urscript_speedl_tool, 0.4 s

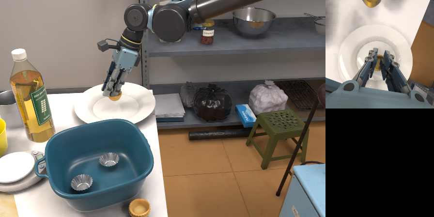R -166 542 873, -41 91 -12, -29 0 96, 20. Camera 621, 0 58 82, 100 0 0

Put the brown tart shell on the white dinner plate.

speedl(in_tool([-0.027, 0.000, 0.059, 0.00, 0.00, 0.00]), a=5)
rq_move(214)
